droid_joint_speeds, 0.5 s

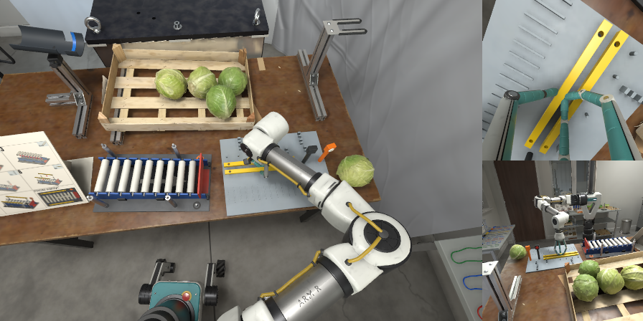R joints 109 61 -116 107 91 -74 36, 583 -358 20, 0 0 -100, 99 15 0, 10, tips 0 -16 198, 4 8 196, -6 8 196. Torso joints 254. Base. Camera 227 -263 868, 41 -2 -91, 3 -100 3

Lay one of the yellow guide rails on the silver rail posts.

[0.13, 0.03, 0.05, 0.04, 0.09, -0.14, -0.01, 1.00, 0.000, 0.000, 0.000, 0.000, 0.000, 0.000, 0.000, 0.000, 0.000, -0.001, 0.000, 0.000, 0.000]
